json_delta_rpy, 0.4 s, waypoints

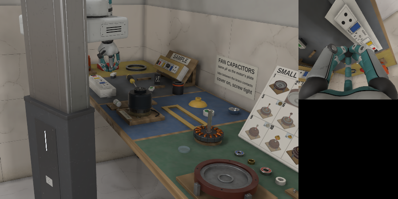R 375 260 126, 22 17 -96, 45 86 25, 18, tips 0 -16 146, 16 -6 146, 10 14 146, -10 14 147, -16 -5 147. Base. Camera -742 -1060 544, 69 64 -32, 68 -73 2

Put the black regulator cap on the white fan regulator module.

{"arm": {"position": {"x": -28.1, "y": 38.0, "z": -39.3}, "rotation": {"roll": -9.2, "pitch": 12.4, "yaw": 5.9}, "grip": 0.02, "thumb": {"thumb_x": 0.0, "thumb_y": 9.3, "thumb_z": -5.3}, "index": {"index_x": -11.7, "index_y": 4.6, "index_z": -6.5}, "middle": {"middle_x": -6.9, "middle_y": -10.9, "middle_z": -6.9}, "ring": {"ring_x": 8.0, "ring_y": -11.2, "ring_z": -7.5}, "little": {"little_x": 12.7, "little_y": 4.4, "little_z": -7.1}}, "base": {"forward": -0.1, "left": 0.0, "turn_left": 0.0}}
